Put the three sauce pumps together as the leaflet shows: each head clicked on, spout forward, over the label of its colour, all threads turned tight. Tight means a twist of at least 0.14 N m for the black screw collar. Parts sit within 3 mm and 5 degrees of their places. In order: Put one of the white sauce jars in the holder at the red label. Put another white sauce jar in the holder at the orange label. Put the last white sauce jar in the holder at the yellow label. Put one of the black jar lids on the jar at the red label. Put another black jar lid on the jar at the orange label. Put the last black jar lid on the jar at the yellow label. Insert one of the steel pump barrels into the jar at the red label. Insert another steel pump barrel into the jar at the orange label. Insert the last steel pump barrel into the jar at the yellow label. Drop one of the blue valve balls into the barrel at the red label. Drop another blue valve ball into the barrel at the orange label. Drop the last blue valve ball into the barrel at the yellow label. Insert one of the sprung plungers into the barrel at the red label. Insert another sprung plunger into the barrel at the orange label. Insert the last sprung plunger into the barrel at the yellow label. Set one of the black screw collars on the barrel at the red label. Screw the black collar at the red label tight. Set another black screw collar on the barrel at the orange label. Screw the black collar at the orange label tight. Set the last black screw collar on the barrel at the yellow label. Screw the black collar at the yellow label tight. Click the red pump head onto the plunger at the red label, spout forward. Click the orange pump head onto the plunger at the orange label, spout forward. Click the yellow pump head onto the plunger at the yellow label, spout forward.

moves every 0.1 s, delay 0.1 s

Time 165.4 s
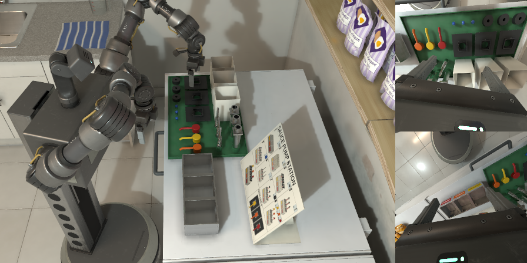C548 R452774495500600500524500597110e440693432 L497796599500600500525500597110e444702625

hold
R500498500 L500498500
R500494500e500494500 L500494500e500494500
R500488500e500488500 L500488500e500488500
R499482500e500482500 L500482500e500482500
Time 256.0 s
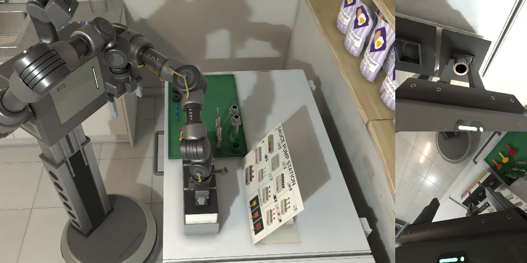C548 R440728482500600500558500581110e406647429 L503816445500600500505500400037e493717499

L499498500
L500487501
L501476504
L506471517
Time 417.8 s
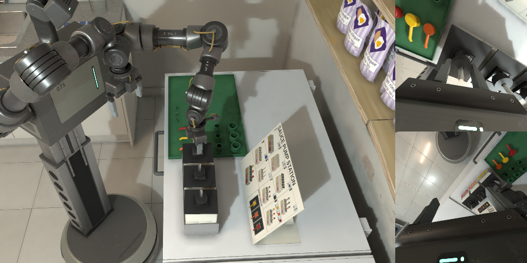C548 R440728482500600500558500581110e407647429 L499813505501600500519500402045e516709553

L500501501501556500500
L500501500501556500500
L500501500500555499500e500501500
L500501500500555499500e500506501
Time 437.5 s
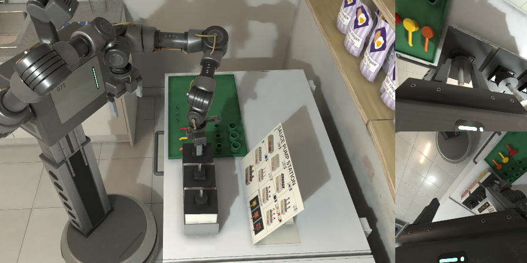C548 R440728482500600500558500581110e407647429 L500815505500600500510500401044e516716556

L500500500500558499500
L500500500500558500500e500492497
L500501501501558500500
L500500501500557499500
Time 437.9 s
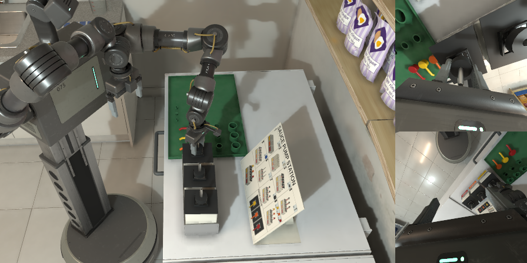C548 R440728482500600500558500581110e407647429 L500815505500600500433500425044e516713554

L500500501500557499500
L500501500500557500500e499494495
L500501500500555500500e499497496
L500500500500541500500e500506502
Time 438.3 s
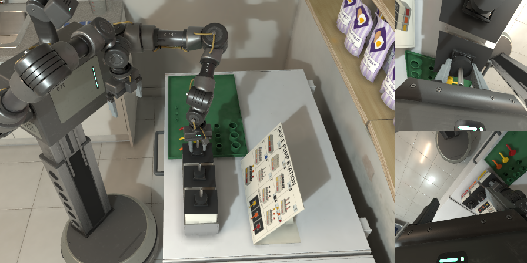C548 R440728482500600500558500581110e407647429 L500815505500600500400500497044e516711553

L500500501500526499500
L500500501500517500500
L500501502500514500500
L500501501500511500500
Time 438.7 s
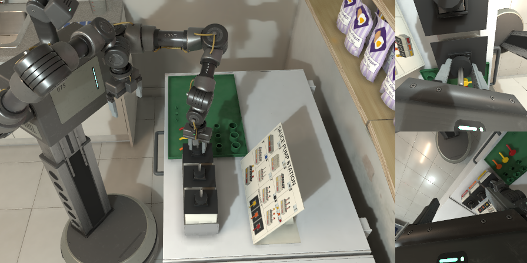C548 R440728482500600500558500581110e407647429 L499815505500600499406500533044e516712554

L500500500500497500500
hold
hold
hold
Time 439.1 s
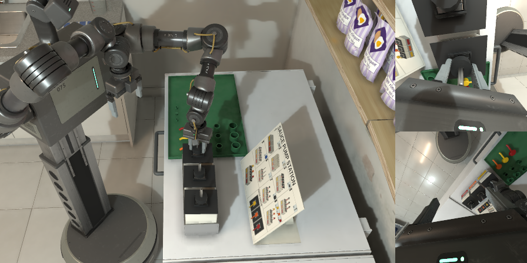C548 R440728482500600500558500581110e407647429 L499815505499600500406500533044e516712554

hold
hold
L500500499
hold
L500500499500500500510
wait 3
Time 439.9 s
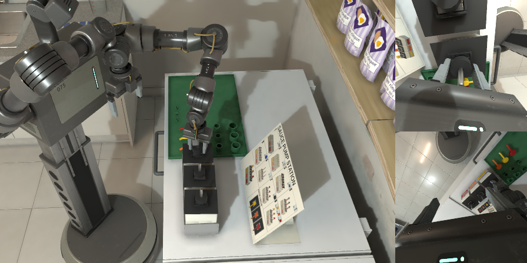C548 R440728482500600500558500581110e407647429 L500815505499600500406499533055e516712553

L500498500
L500488500
L500477502500499500500
L499472515500492499500
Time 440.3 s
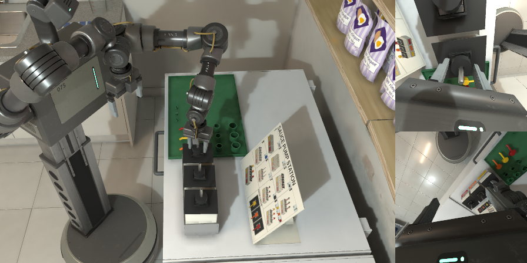C548 R440728482500600500558500581110e407647429 L500812505499600499406500533054e516711554

L499475529500483500500
L499495541500472500500
L498516546500465500500e498512540
L498530548500461500500e497520541
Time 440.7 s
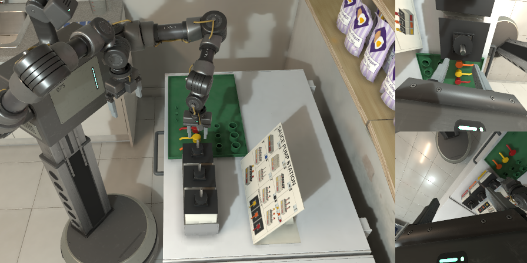C548 R440728482500600500558500581110e407647429 L499806517500600499400500504054e516706566

Re500500500 L499532545500461500500
L499532544500462500500
L498532544500462500500e487531549
L498531545500462500500e484526546
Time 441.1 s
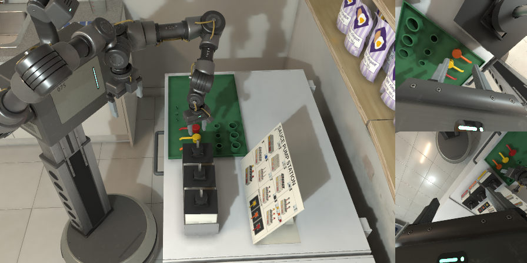C548 R440728482500600500558500581110e407648429 L499819536500600500413500451054e514716583

L498532547500462500500
L498532546500462500500
L499532545500462500500
L499532544500462500500
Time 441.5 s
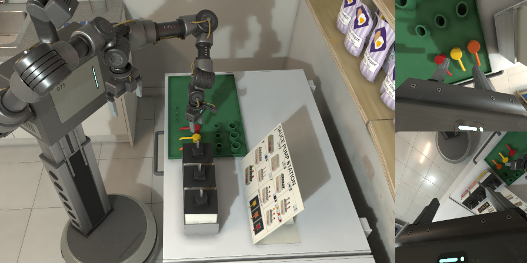C548 R440728483500600500558500581110e407647429 L498833555500600500451500413054e507725602

L498531543500463500500
L498525536500470499500
L499518527500478499500
L500509514500488499500
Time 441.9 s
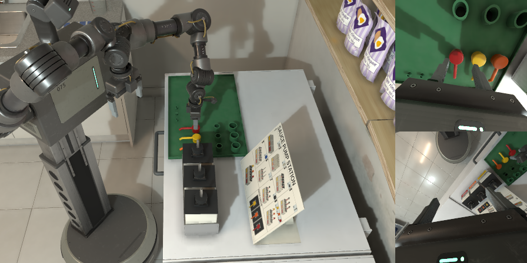C548 R440728482500600500558500581110e407647429 L498845572501600500497500400054e499730614

L500503504
hold
hold
hold
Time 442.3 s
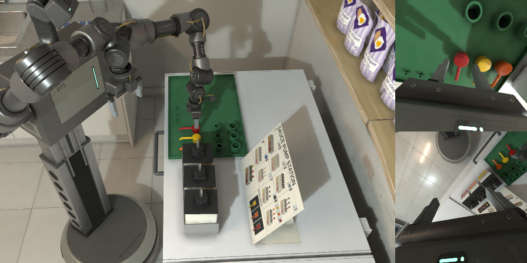C548 R440728482500600500558500581110e407647429 L498846574501600500504500400054e497730616

hold
L499507500
L499515500
L500521500
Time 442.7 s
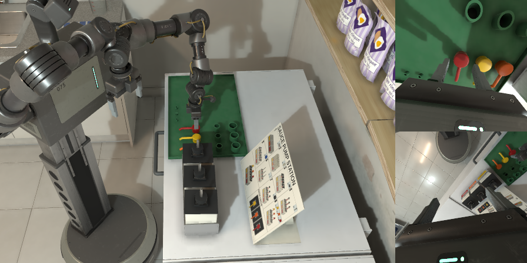C548 R440728483500600500558500581110e407647429 L498848574501600500504500400054e498731615

L500523499
L500519499
L500512500
hold
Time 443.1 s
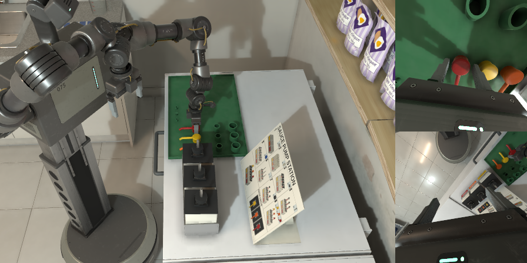C548 R440728482500600500558500581110e407647429 L498856574501600500504500400054e499736611

hold
hold
L500500500500500500476
hold
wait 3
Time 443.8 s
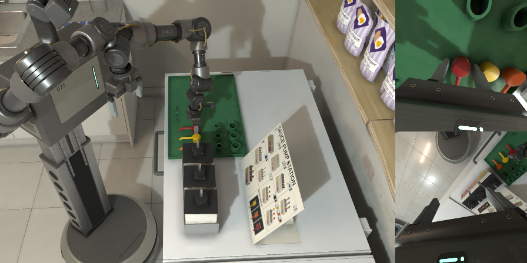C548 R440728482500600500558500581110e407647429 L498857574501600500504500400054e499737611

hold
hold
hold
hold
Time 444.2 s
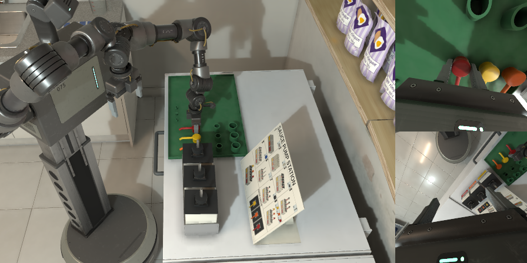C548 R440728482500600500558500581110e407647429 L498857574501600500504500400040e499737611

hold
L500487499
L500473496
L500462485
L500457471
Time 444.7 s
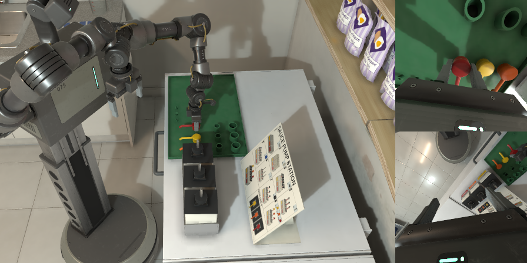C548 R440728482500600500558500581110e407647429 L498850573501600500504500400040e498734613

L501457462
L502459458
L503460457
L502460457
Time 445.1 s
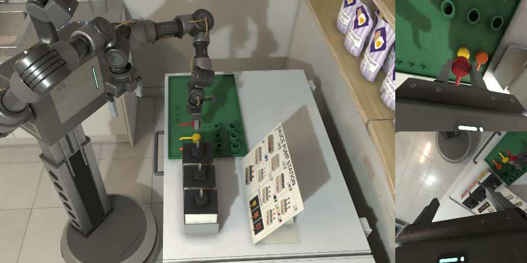C548 R440728482500600500558500581110e407647429 L499832557501600500504500400040e502728609

L501461457
L501461457e519481461
L502460457e517477458
L501460457e515473458
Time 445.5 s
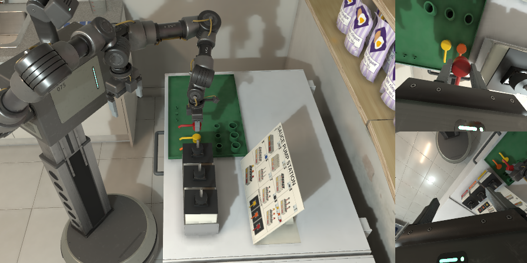C548 R440728483500600500558500581110e407647429 L499816540501600500504500400040e510722594

L501461457e512466458
L501461456e509463457
L502464455e505461455
L502469453e501467452
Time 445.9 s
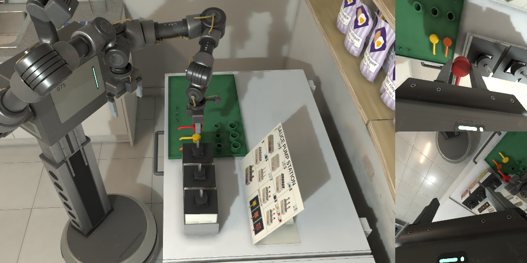C548 R440728482500600500558500581110e407647429 L500800522501600500504500400040e515709577

L502480448e500479450
L502490443e499490448
L503497441
L503500442
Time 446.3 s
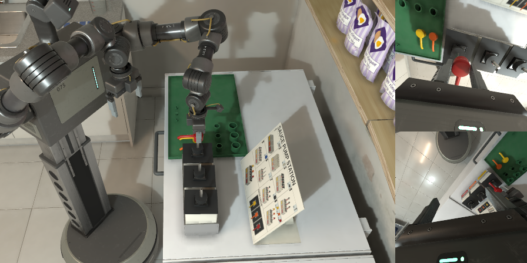C548 R440728482500600500558500581110e407647429 L501792500501600501504501400040e515699556

L502500442
L502500442
L502500443
L502500442
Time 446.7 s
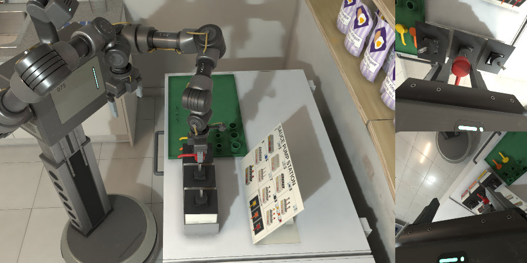C548 R440728482500600500558500581110e407647429 L502793475500600501504501400040e511700533

L503501442
L503502443e473503449
L503503453
L502502465
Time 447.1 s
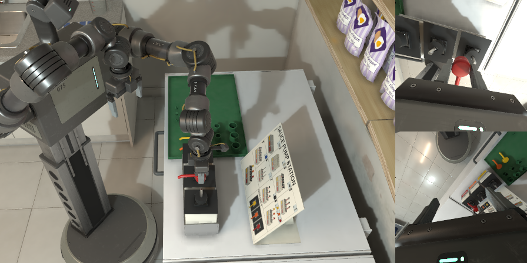C548 R440728482500600500558500581110e407647429 L502793452500600501504501400040e501702511

L501501481
hold
hold
hold
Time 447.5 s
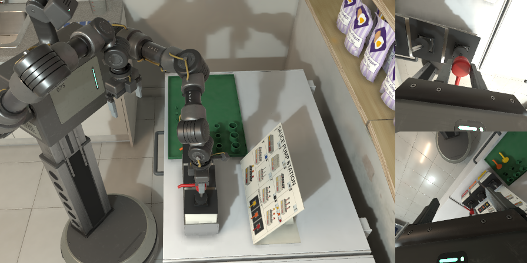C548 R440728482500600500558500581110e407647429 L503794445501600501504501400040e495703502

hold
hold
L500505500500499500500
L500509500
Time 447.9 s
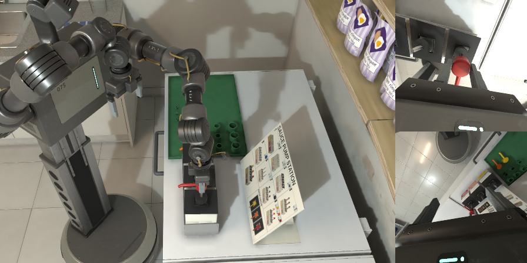C548 R440728482500600500558500581110e407647429 L503794445501600500504500400040e495703502

L501511501
L501509501
L500509500
L499508500
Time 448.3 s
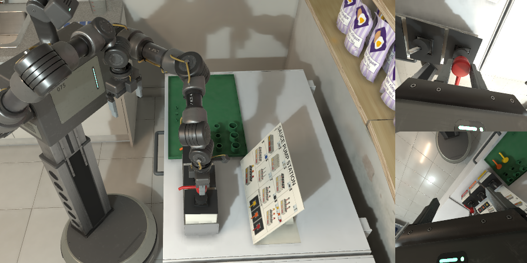C548 R440728482500600500558500581110e407647429 L503798445501600500505500400040e495706502

L499510500
L500512500
L501513500
L500515500
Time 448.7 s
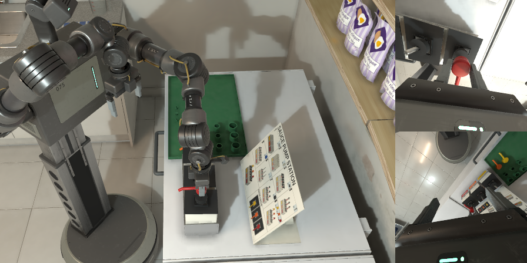C548 R439728483500600500558500581110e407647429 L503799445501600500505500400040e495708501

hold
L501512500
hold
hold
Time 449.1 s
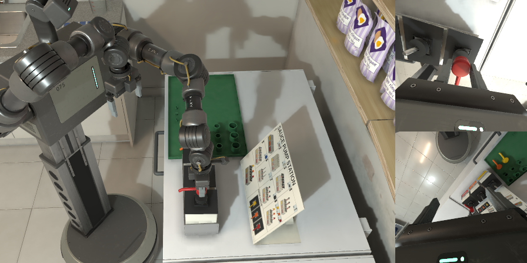C548 R440728483500600500558500581110e407647429 L503801445501600500505500400040e495709501

L500506500
L500501500500500501515
hold
hold
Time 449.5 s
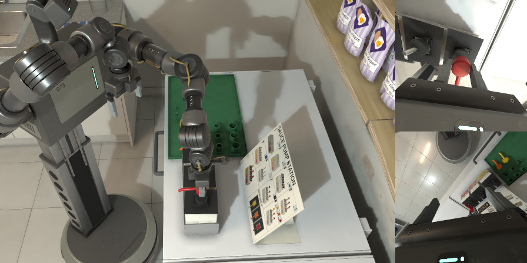C548 R440728482500600500558500581110e407648429 L503801445501600500505500400040e495708502

hold
L499499500
hold
L500497500
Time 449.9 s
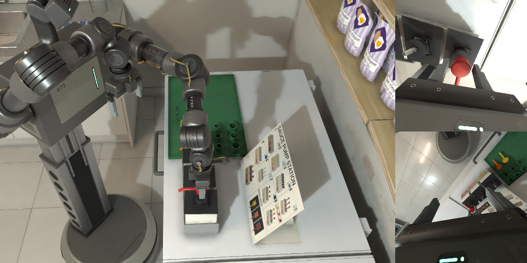C548 R440728482500600500558500581110e407647429 L503801445500600500505500400055e495709502

L500488500
L500477502
L500467513
L498466526e513467527
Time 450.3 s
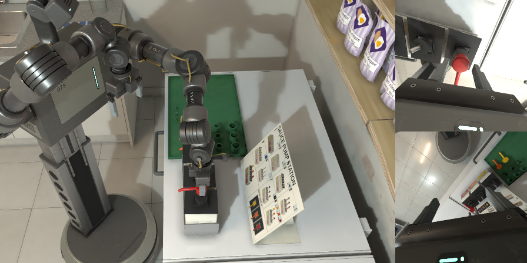C548 R440728482500600500558500581110e407647429 L503794446500600500505500400055e496705503

L498478541e518470537
L498494553e522483545
L498505557
L498508556
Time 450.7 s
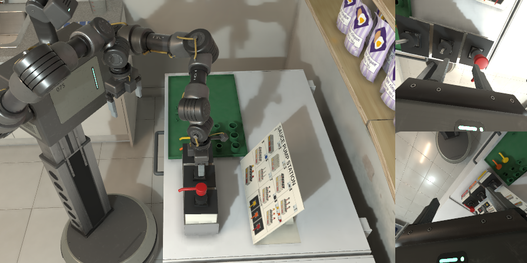C548 R440728482500600500558500581110e407648429 L502787463501600500505500400055e503695517

L498509556
L498508555
L497507556501500500500
L497507555
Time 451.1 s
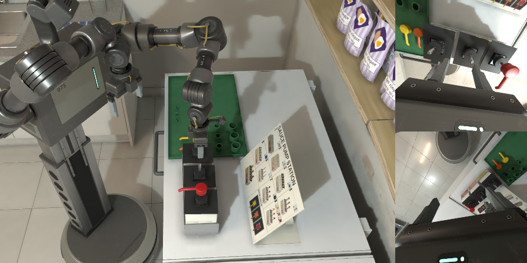C548 R440728482500600500558500581110e407648429 L502791486501600500505500400055e511696538

L497508555e506502548
L498510555
L498513553
L498520550
